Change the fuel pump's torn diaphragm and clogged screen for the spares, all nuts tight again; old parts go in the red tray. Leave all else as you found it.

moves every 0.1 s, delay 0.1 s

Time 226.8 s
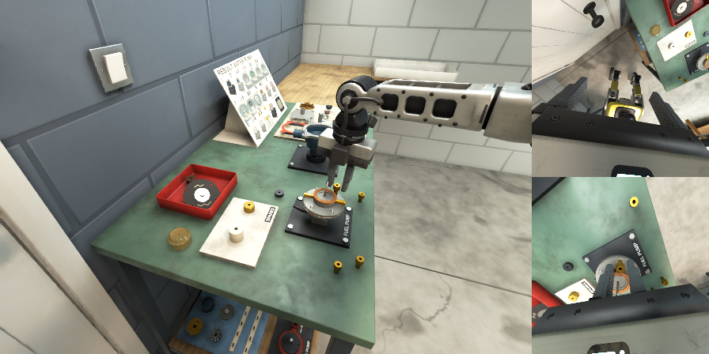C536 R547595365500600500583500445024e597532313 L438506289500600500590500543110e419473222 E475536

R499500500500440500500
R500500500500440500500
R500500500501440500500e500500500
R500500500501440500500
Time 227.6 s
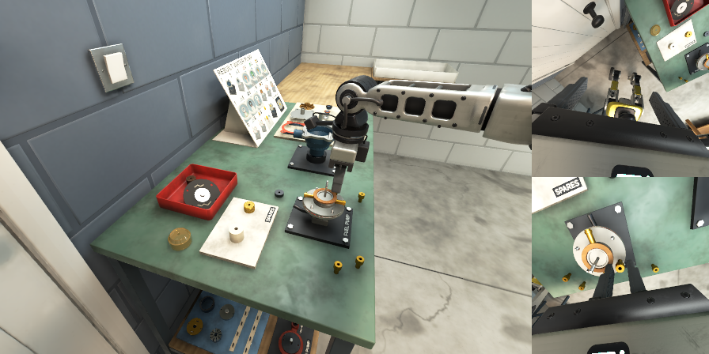C536 R547595365500600500526500596024e597533313 L438506289500600500591500543110e419473222 E475536

R500499500500440500500
R500500500500441500500
R500500500500441500500
R500501500500440500500
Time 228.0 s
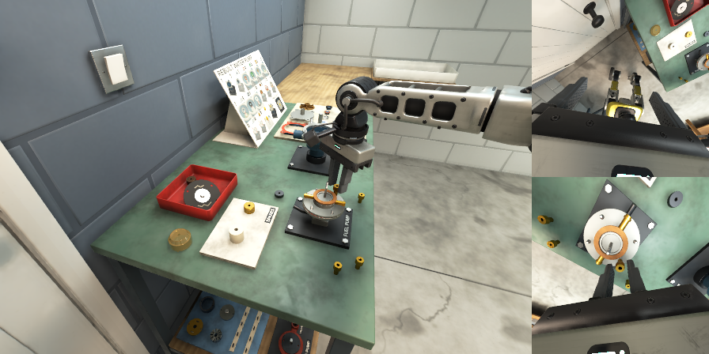C536 R547596365500600500442500581024e597533313 L438507289500600500590500543110e419473222 E475536

R500500500500440500500e499497500
R500500500500441499500
R500499500500441500500
R500500500500440500500
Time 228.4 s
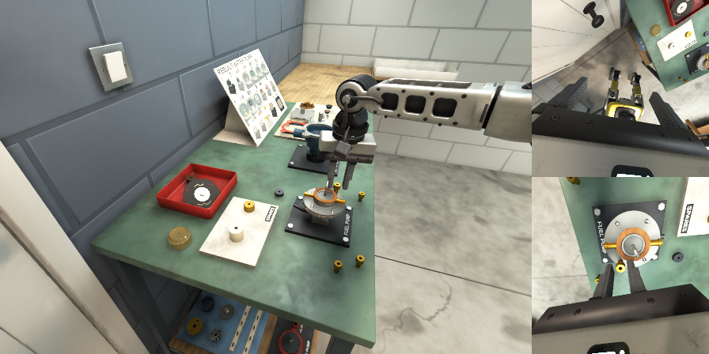C536 R547595365500600500400500506024e597532313 L438506289500600500590500543110e419473223 E475536

R501501500500448500486
R500500500500490500500
R500500500500534500500
R500500500500555500500e500497500
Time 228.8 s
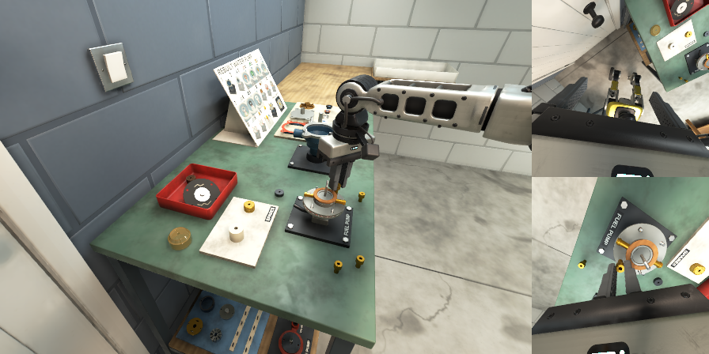C536 R547595365500600500406500467015e597533313 L438506289500600500591500543110e419473223 E475536

R500500500500560500500
R500500500500560500495
R500500500500560500500
R500500500500560500500e499496500
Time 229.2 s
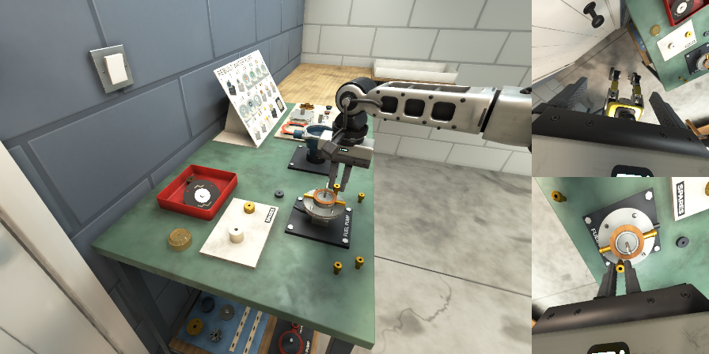C536 R547596365500600500414500552015e597533313 L438507289500600500590500543110e419473222 E475536

R500500500500560500500
R500500501500559500500
R500500500500559500500
R500500500500560500500
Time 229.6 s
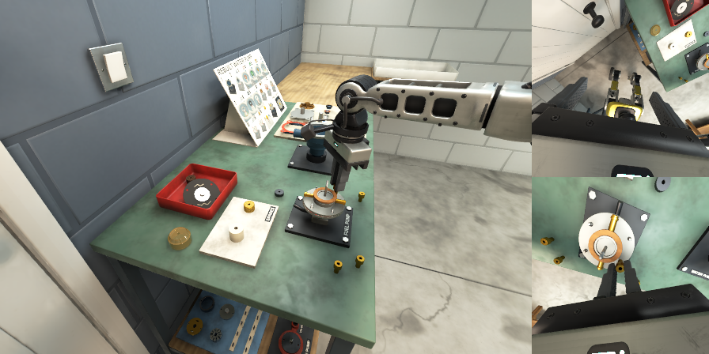C536 R547595365500600500486500599015e597532313 L438506289500600500591500543110e419473223 E475536

R500500501500560500500
R500500501500560500500
R500500501500560500500e500498500
R500500501500560500500
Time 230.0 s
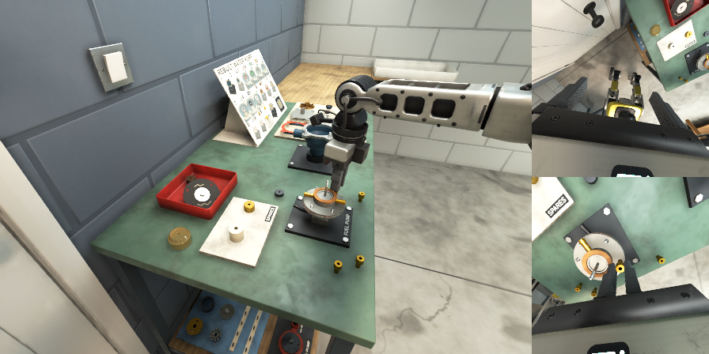C536 R547595365500600500569500573015e596532313 L438506289500600500591500542110e419473223 E475536

R500500501500560500500
R500500501501559500500e500496499
R500500501501559500500
R500500501500560500500
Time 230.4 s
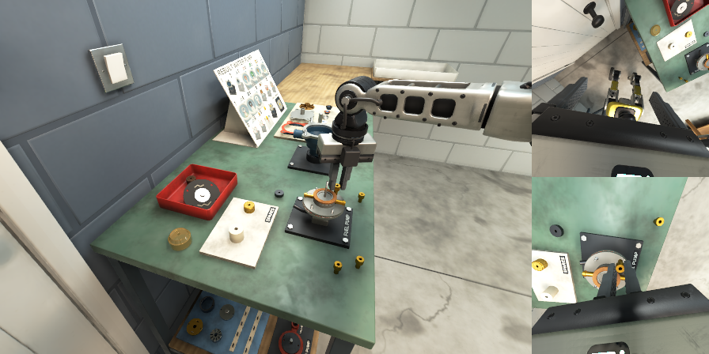C536 R547595365500600500600500493015e596531313 L438506289500600500590500543110e419473223 E475536

R500500501500560500500
R500500501500560500500
R501500501500560500500
R501500501500560500500
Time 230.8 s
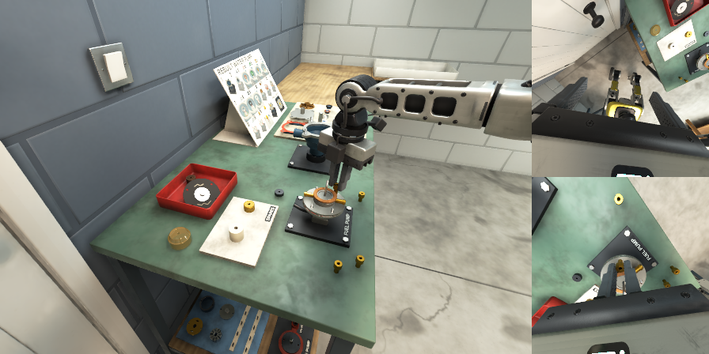C536 R547595365500600500556500417014e596531313 L438506289500600500591500543110e419473223 E475536

R500500501500559500500e500497500
R500500501500559500500
R500500501500556500500
R500500501500535500500
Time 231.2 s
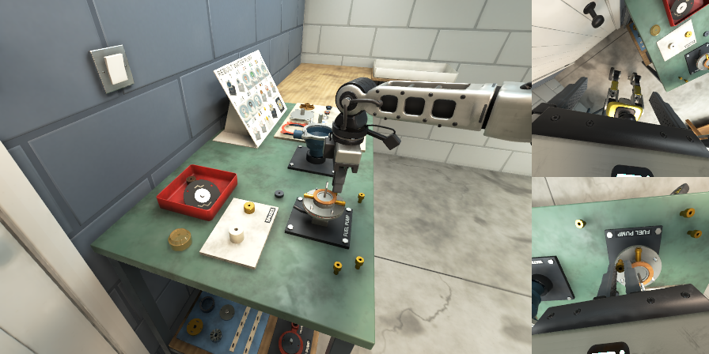C536 R547596365500600500472500404014e596531313 L438507289500600500590500543110e419473223 E475536

R501500500500513500500
hold
hold
R500500501500477500510
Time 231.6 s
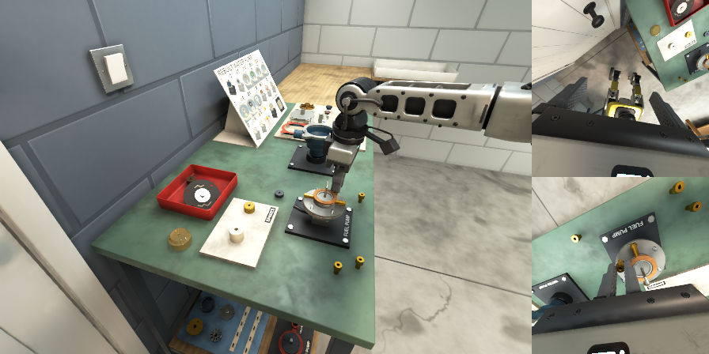C536 R547596365500600500453500412014e597532313 L438507289500600500590500543110e419473222 E475536

R500500501500454499500e499498500
R500500500500445499500
R499499499500445500500
R500500499500445500500
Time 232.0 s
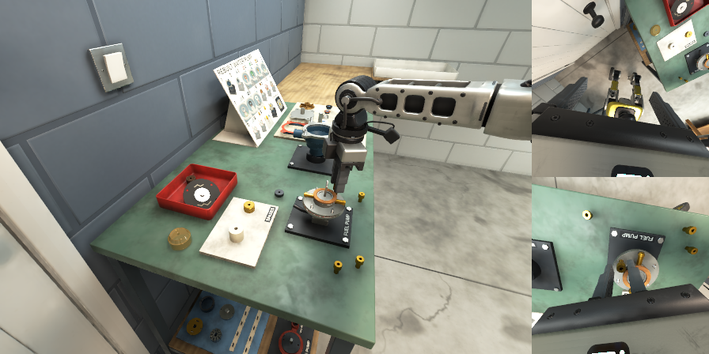C536 R547595365500600500515500401024e596531313 L438506289500600500590500543110e419473223 E475536

R500500500500445500500
R500500500500445500500e500499500
R500500500500444500500
R500500500500444500500
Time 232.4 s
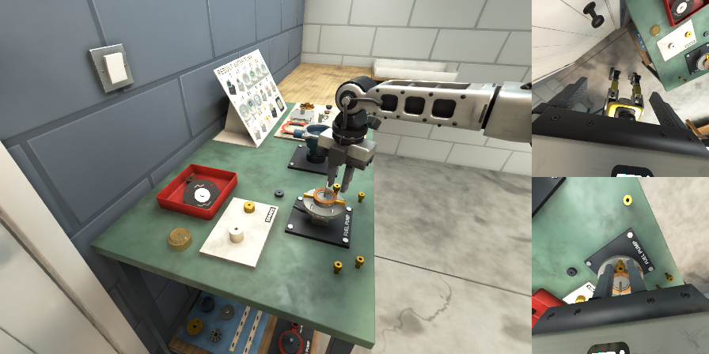C536 R547596365500600500583500444024e597532313 L438507289500600500591500543110e419473222 E475536

R501500500500445500500
R500500500500445500500
R500500500500445500500e499497500
R500500500500445500500
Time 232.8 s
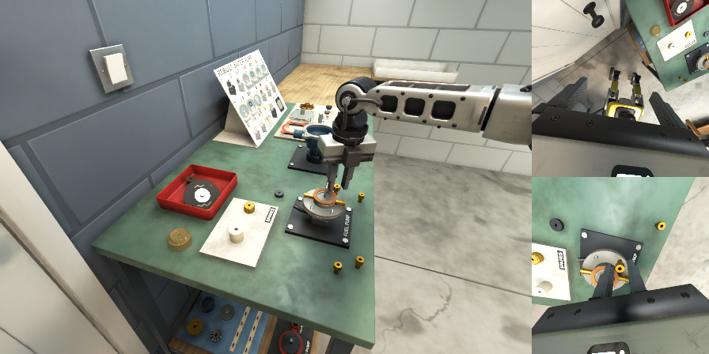C536 R547596365500600500597500523024e597532313 L438507289500600500590500543110e419473222 E475536

R500499501500445500500
R500500500500445500500
R500501500500445500500
R500501500500445500500
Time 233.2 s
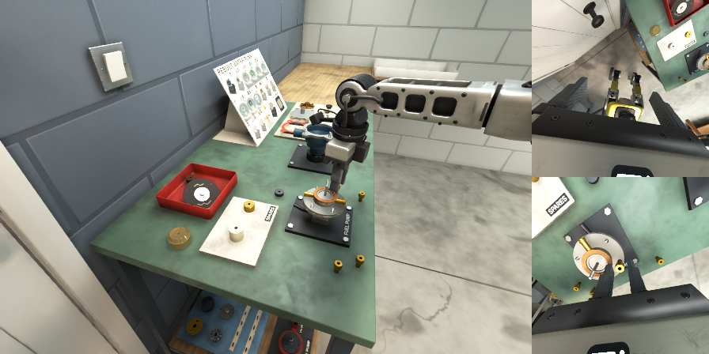C536 R547595365500600500550500587024e596531313 L438506289500600500591500543110e419473223 E475536

R500500500500445500500
R500500500500445500500e500498500
R500500500500445500500
R500500500500445500500
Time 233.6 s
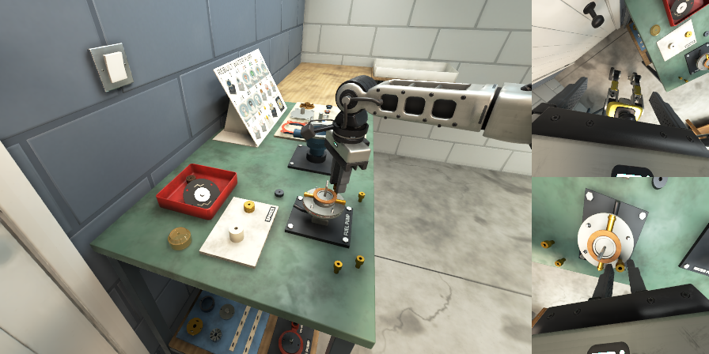C536 R547595365500600500470500595024e597533313 L438506289500600500591500543110e419473223 E475536

R500500500500444500500
R500499500500444500500
R500500500500445500500e499499501
R500501500500445500500
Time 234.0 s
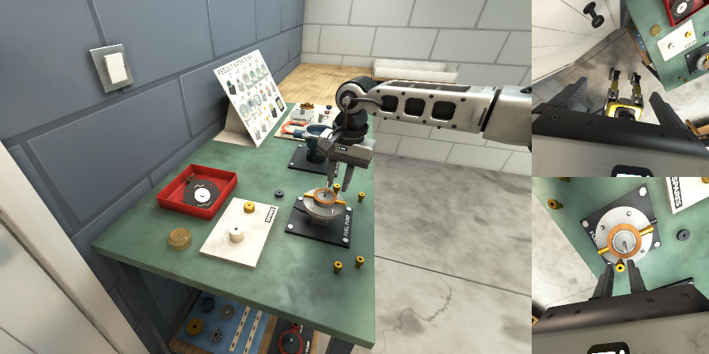C536 R547595365500600500409500542024e597533313 L438507289500600500590500543110e419473222 E475536

R500500500500453500475
R500500500500492500500
R500500500500534500500
R500500500500554500500e499496500
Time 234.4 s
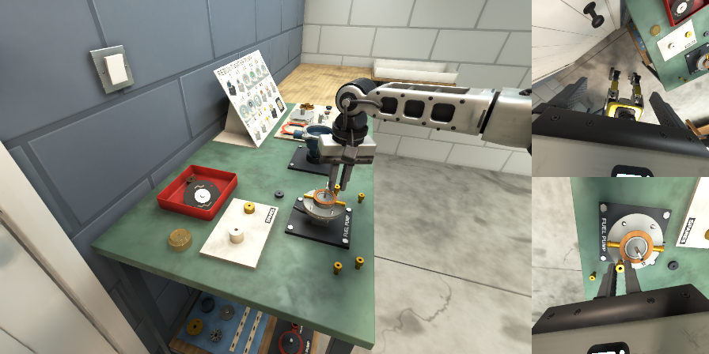C536 R547596365500600500400500509015e597534313 L438507289500600500590500543110e419473222 E475536

R500500500500558500500
R500500500500558500500
R500500500500558500500
R500500500500558500500
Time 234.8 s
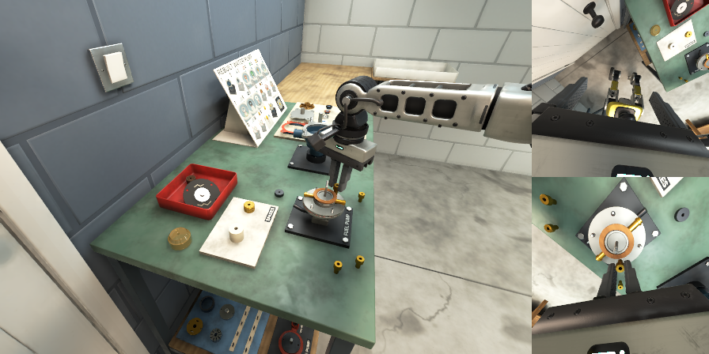C536 R547595365500600500441500581015e597532313 L438506289500600500591500543110e419473223 E475536

R500500500500558500500
R500500500500558500500e500498500
R500500500500558500500
R500500501500558500500
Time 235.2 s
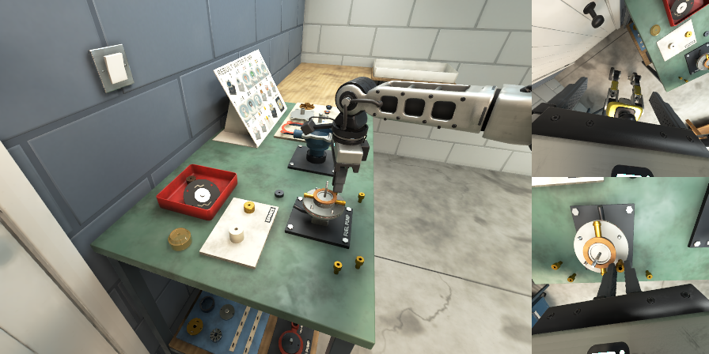C536 R547596364500600500524500597015e597533313 L438507289500600500591500543110e419473222 E475536

R500500501500558501500
R500500501500558501500e499496500
R500500501500558500500
R500499501500558500500
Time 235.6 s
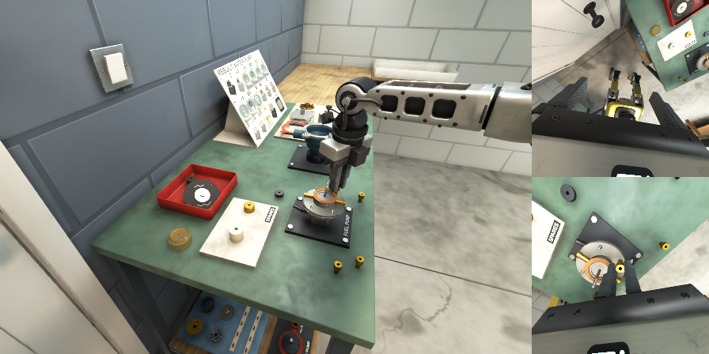C536 R547596365500600500584500555015e597532313 L438507289500600500590500543110e419473223 E475536

R501500500500558500500
R501500500500558500500
R500500500500557500500
R500500500500550500500
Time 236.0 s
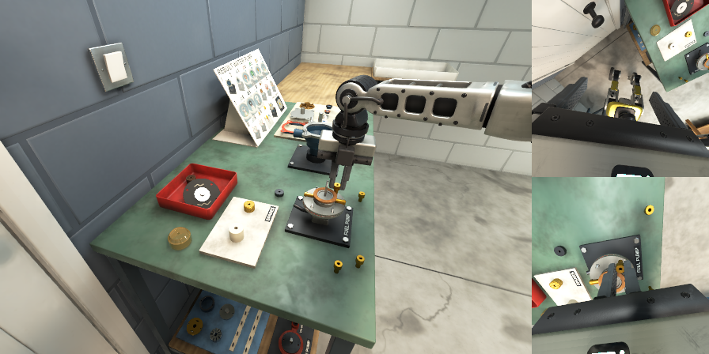C536 R547595365500600500593500463014e597531313 L438506289500600500591500543110e419473223 E475536

R500500500500539500500
R500500500500523500500
hold
hold
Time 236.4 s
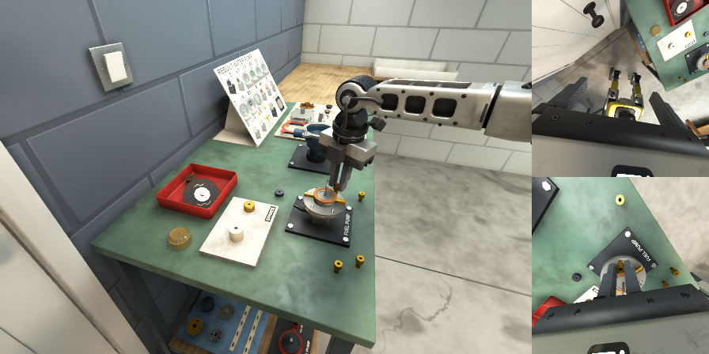C536 R547595365500600500567500426015e597532313 L438506289500600500591500543110e419473223 E475536

hold
R500500500500519500500e500497500
R500500500500535500500
R500500500500526500500
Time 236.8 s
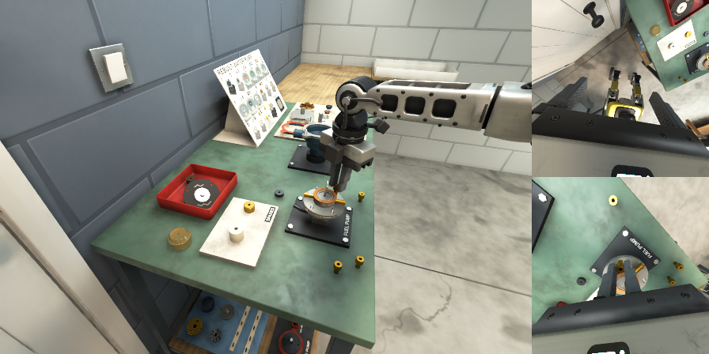C536 R547596365500600500551500414014e597532313 L438507289500600500591500543110e419473222 E475536

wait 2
R500500500500501500500
hold
R500500500500501500512
hold
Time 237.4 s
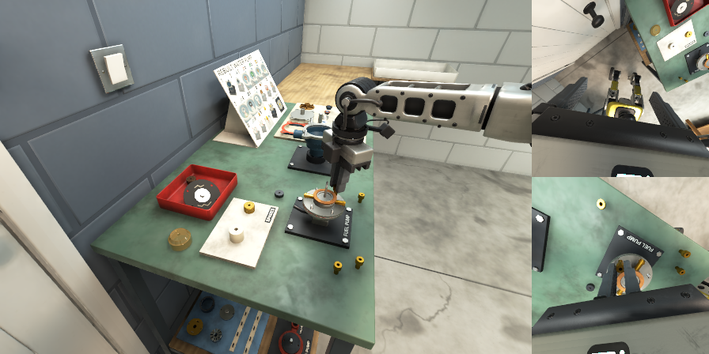C536 R547596365500600500538500407014e597532313 L438507289500600500590500543110e419473222 E475536

hold
hold
R500498500
R500491500
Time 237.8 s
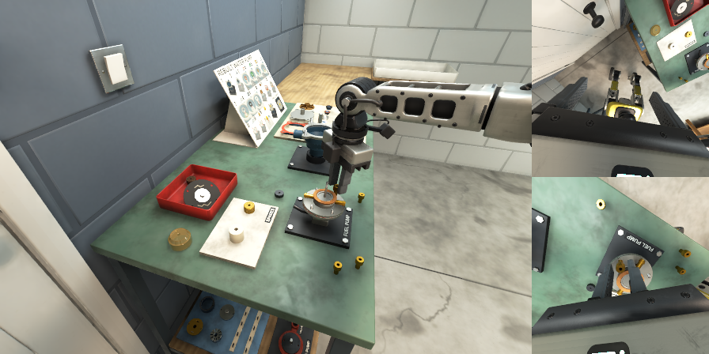C536 R547596365500600500537500407026e597532313 L438507289500600500590500543110e419473222 E475536

R500482500
R499474498500497500500
R499471495500491500500
R498477485500475500500
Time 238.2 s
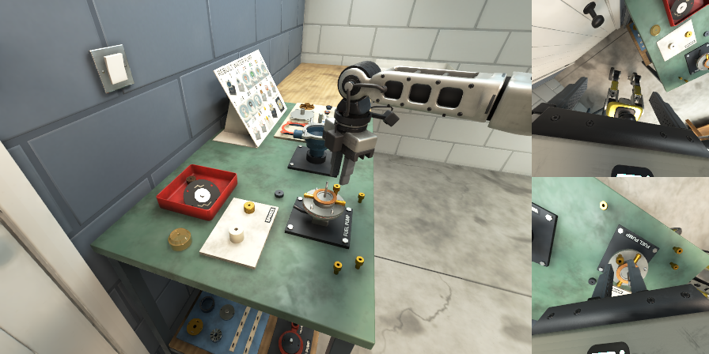C536 R547587364500600500540500408026e597530313 L438507289500600500590500543110e419473222 E475536

R496487475500459500500e511497491
R495495470500450500500e512498490
R495499469499448500500
R496500469499448500500
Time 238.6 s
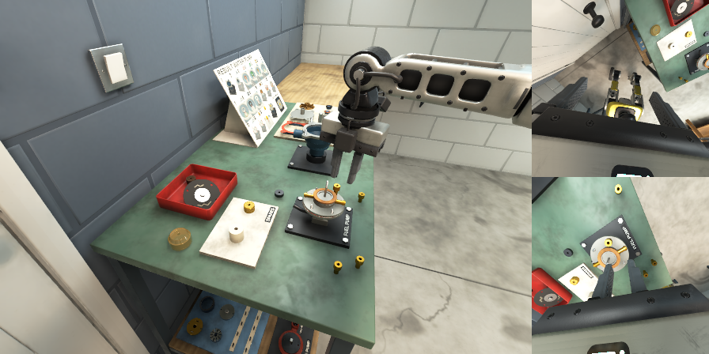C536 R545582355500600501580500440026e601528309 L438507289500600500590500543110e419473223 E475536

R496500469500448500500
R495500469500447500500
R495501469500447500500
R495501469499448500500
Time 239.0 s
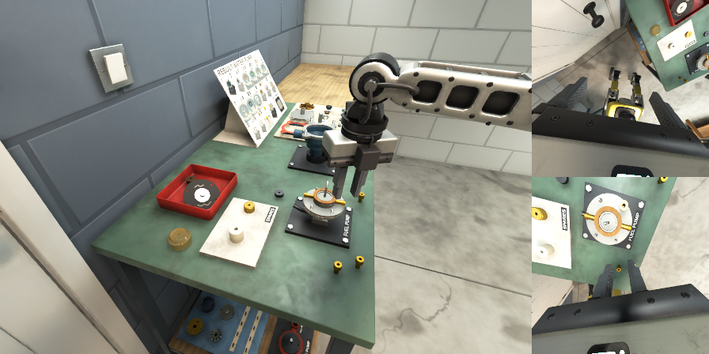C536 R543582342500600501599500515026e606530305 L438507289500600500591500543110e419473223 E475536

R496503469499448500500e506500493
R495511470500449500500e506502494
R496521473500453500500e505504495
R498531481499468500500
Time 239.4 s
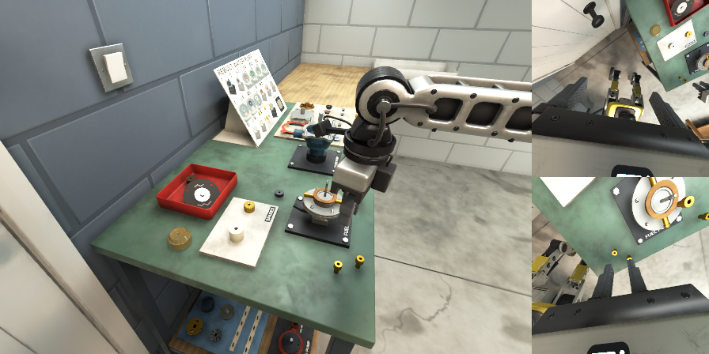C536 R541585327500600501552500585026e609531302 L438506289500600500591500543110e419473223 E475536

R499537491500484500500
R499537497500494500500
R499532499
R500523500
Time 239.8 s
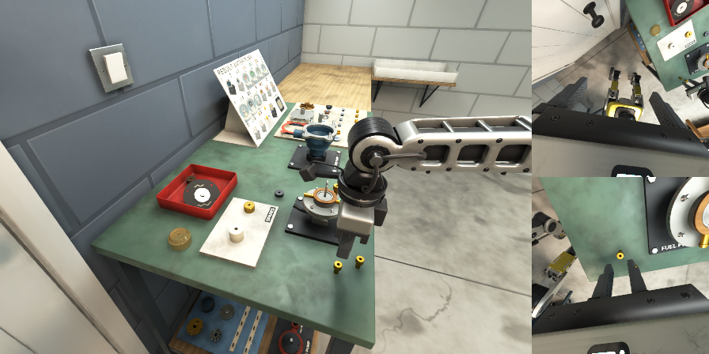C536 R541600323500600500531500595026e609534302 L438506289500600500590500543110e419473222 E475536

R500514500
R500506500
hold
R500500500
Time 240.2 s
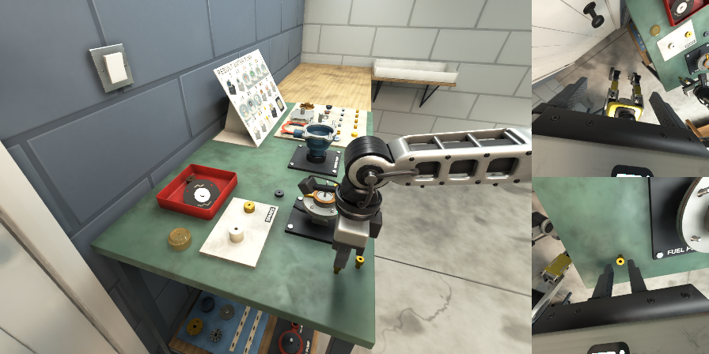C536 R541606323500600500531500595026e608536303 L438506289500600500590500543110e419473222 E475536

hold
R500501500
R500505500
R500509500
R500511501
R500512501
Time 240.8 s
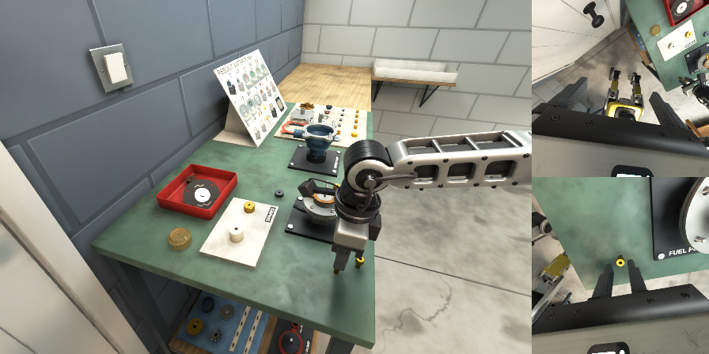C536 R541608323500600500532500595026e608536303 L438506289500600500590500543110e419473223 E475536

R500510500
R500507500
R500504500
R500502500
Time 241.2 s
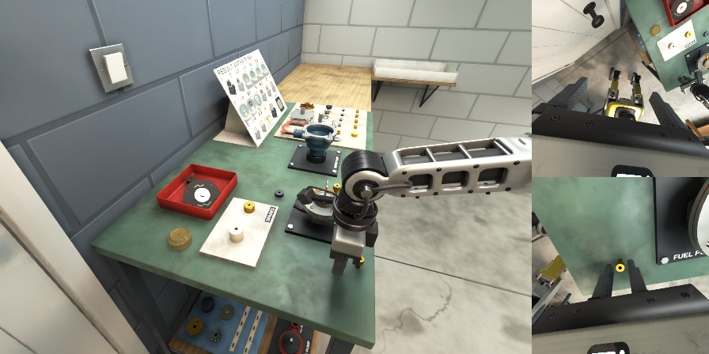C536 R541612323500600500532500595026e607537304 L438506289500600500590500543110e419473222 E475536

hold
hold
R500500500500500500484
hold
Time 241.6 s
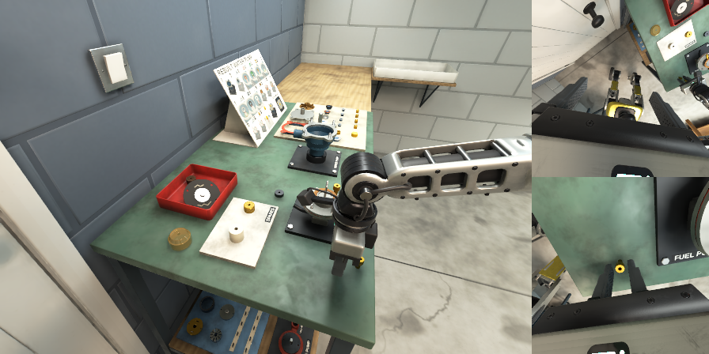C536 R541613323500600500532500595026e607537304 L438506289500600500590500543110e419473222 E475536

hold
hold
hold
R500500500500500500496
R500500500500500500505
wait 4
R500490500
R500480500
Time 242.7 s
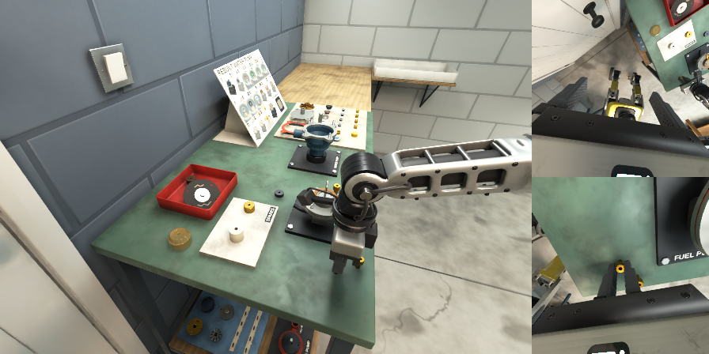C536 R541612323500600500532500595014e607537304 L438506289500600500590500543110e419473222 E475536

R500472500
R500468500
R500467500
R500467500
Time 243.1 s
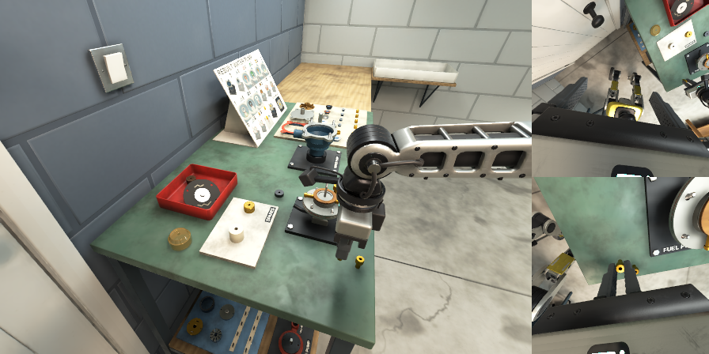C536 R541600323500600500532500595014e609535302 L438506289500600500590500543110e419473222 E475536

R500467500500499500500
R499467501500496500500
R498468506500485500500e495488503
R496470512500471500500
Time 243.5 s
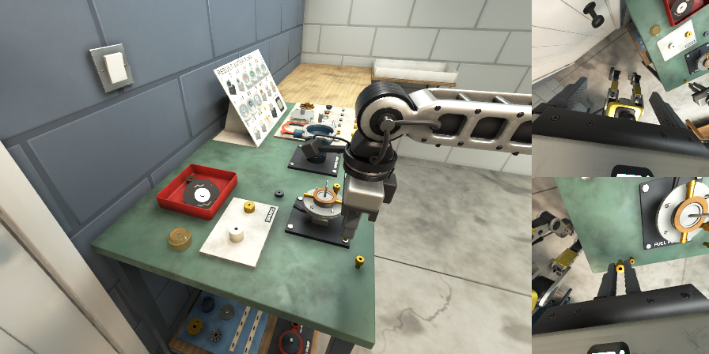C536 R540587323500600500529500596014e610533301 L438506289500600500590500543110e419473223 E475536

R494478518500457500500
R493487521500448499500
R493495522500445499500
R493498523500444500500
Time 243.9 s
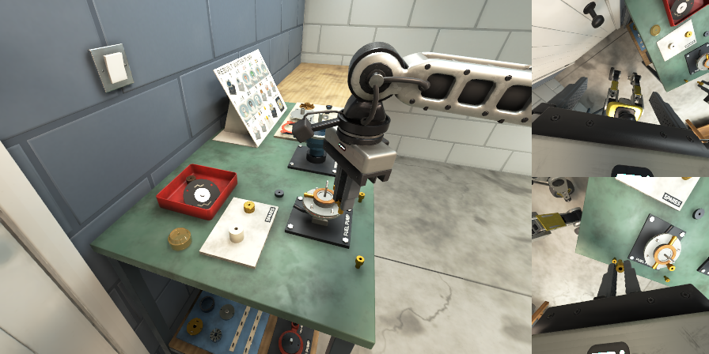C536 R538577330500600500471500596014e606529305 L438506289500600500590500543110e419473223 E475536

R493500523500444500500e488496510
R492500522500444500500e489495509
R492500522501444500500e487498510
R493500522500444500500e488498509
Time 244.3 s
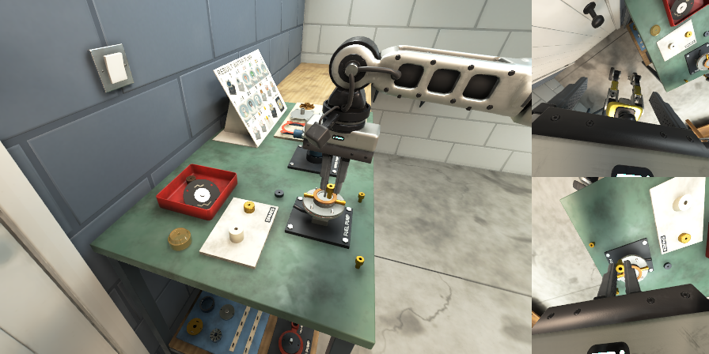C536 R535576341500600500406500533014e600527310 L438506289500600500590500543110e419473222 E475536

R493502522500445500500
R493505521500447500500
R494513518501455500500
R496521513501466500500
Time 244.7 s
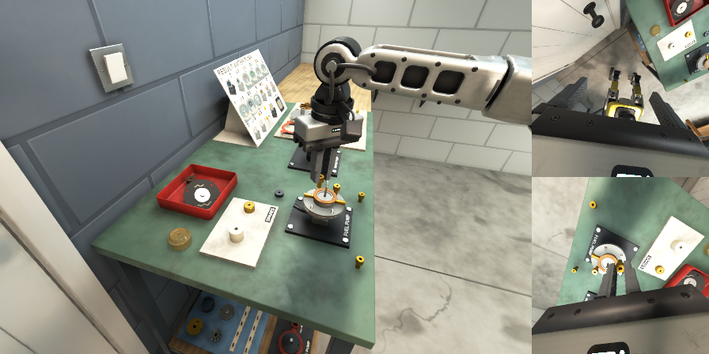C536 R531578350500600499410500456014e594527314 L438506289500600500590500543110e419473222 E475536

R498525507500481500500
R500525503
R500521500
R500515499
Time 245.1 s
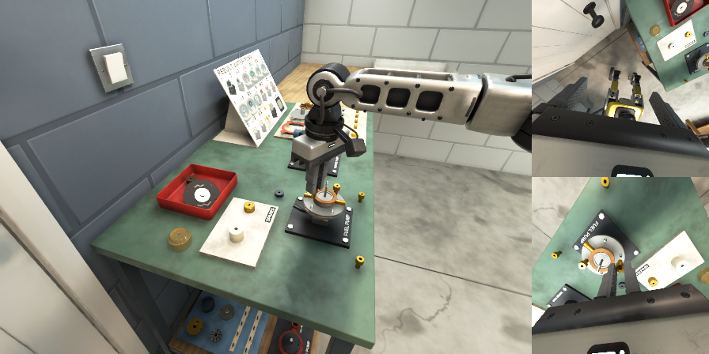C536 R531589353500600500423500436014e592531316 L438506289500600500590500543110e419473222 E475536

R500507499
R500502500
hold
hold
R500503500
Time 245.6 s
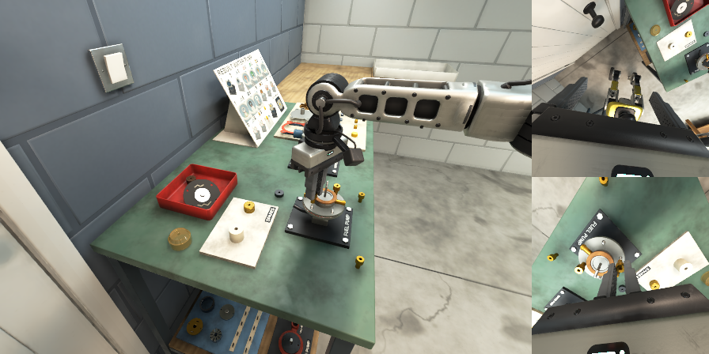C536 R531592353500600500423500436014e592532316 L438506289500600500590500543110e419473222 E475536

R500507500
R500509500
R500507500
R500505500
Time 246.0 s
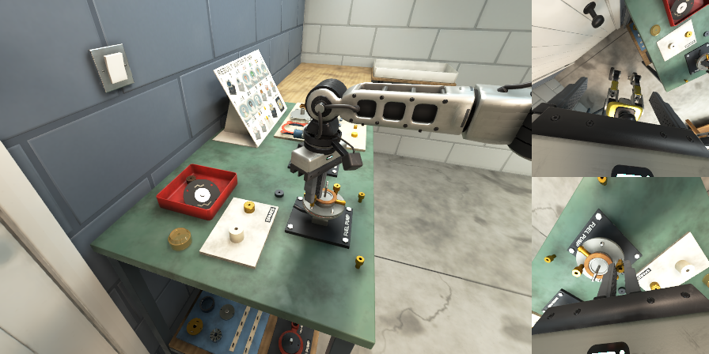C536 R531594353500600500423500436014e592533316 L438506289500600500590500543110e419473223 E475536

hold
hold
R500501500500524500500e501497499
R500501500500548500500
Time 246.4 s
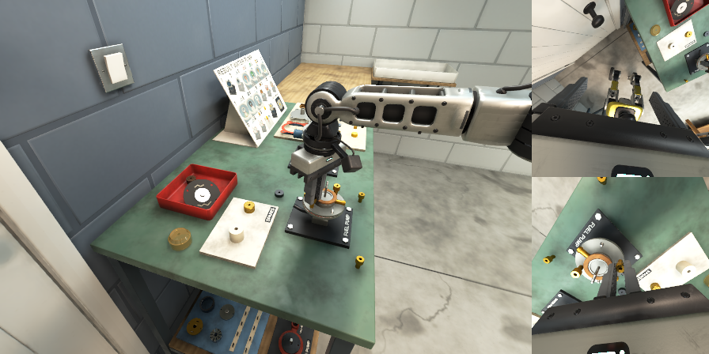C536 R531595353500600500420500439014e592533316 L438506289500600500590500543110e419473223 E475536

R500501500500557500500
R500501500500558500500
R500501500500558500500e500498500
R500501501500558500500
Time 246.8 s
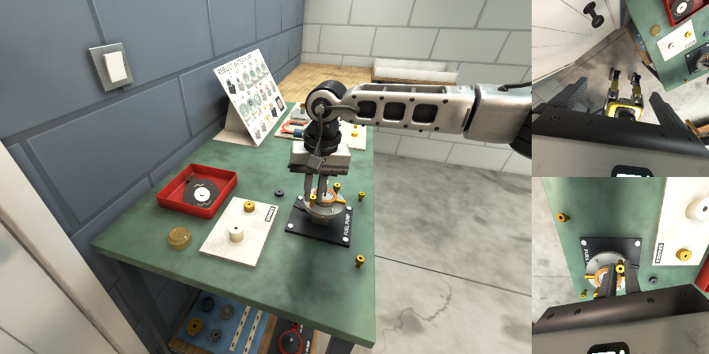C536 R530594353500600500400500509014e592533316 L438506289500600500591500543110e419473223 E475536

R500501501500558500500
R500501501500558500500
R500501500500558500500e500499500
R500501500500558500500
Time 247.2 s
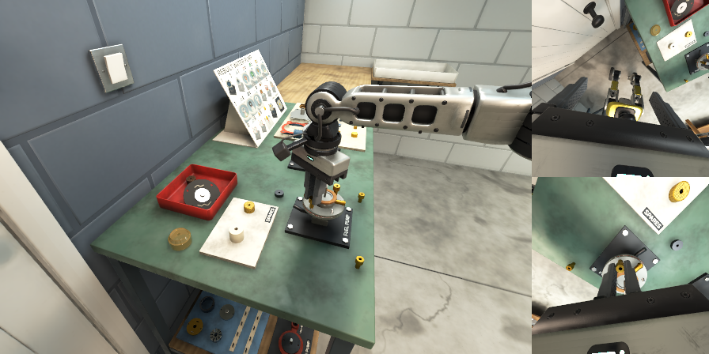C536 R530595353500600500451500587014e592533316 L438507289500600500590500543110e419473223 E475536

R500501500500558500500
R500501500500558500500e501498499
R501501500500558500500
R500501500500558500500
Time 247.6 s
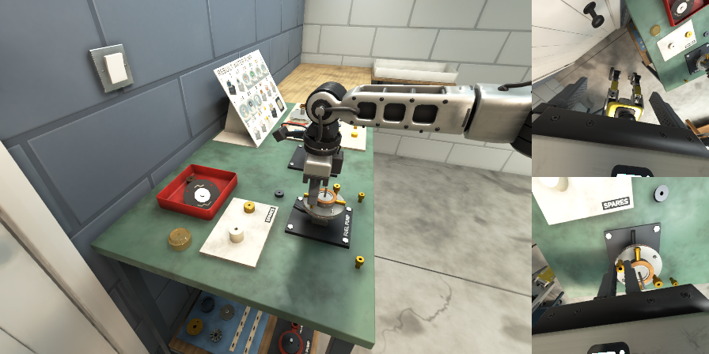C536 R531595353500600500535500594014e592532316 L438506289500600500590500543110e419473223 E475536

R500501500500558500500
R500501500500558500500
R500501500500558500500e498497501
R500501500500558500500
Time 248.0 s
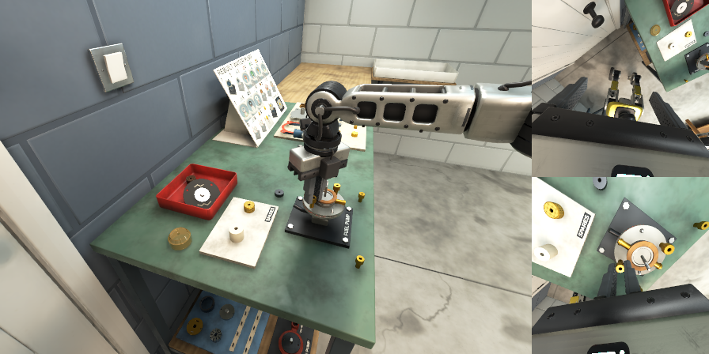C536 R531595353500600500590500544014e592532316 L438506289500600500591500543110e419473223 E475536

R500501500500558500500
R500501500500558500500
R500501500500558500500e500499500
R500501500500558500500
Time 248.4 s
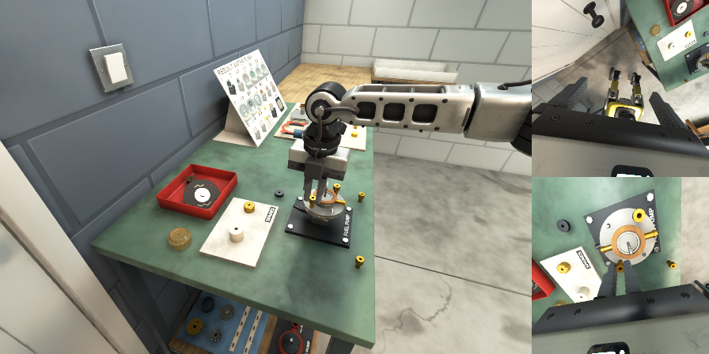C536 R531595353500600500587500451014e592532316 L438506289500600500590500543110e419473223 E475536

R500501500500558500500
R500501500500558500500e501498499
R500501500500558500500
R500501500500554500500
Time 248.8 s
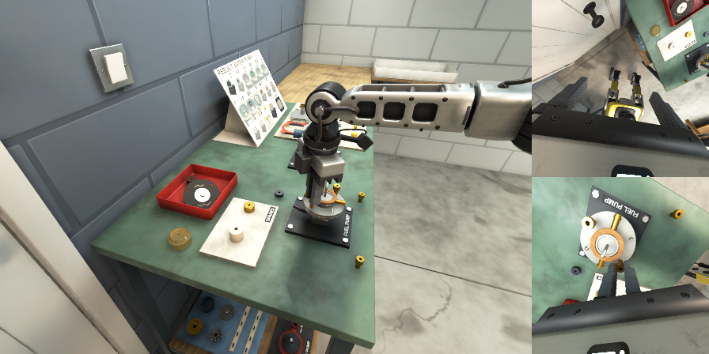C536 R531595353500600500519500402014e592531316 L438506289500600500590500543110e419473223 E475536

R500501501500534500500
hold
R500501501500502500500
hold
